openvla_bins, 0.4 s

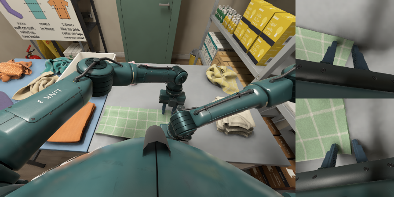R 93 172 525, -3 48 88, 100 8 -1, 38. L 103 69 607, -7 77 63, 99 11 -2, 37. Base. Head 3 51. Camera 1351, 0 -63 -78

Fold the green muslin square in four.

128 128 129 128 129 127 74 128 128 128 129 129 127 70 128 128 128 128 128
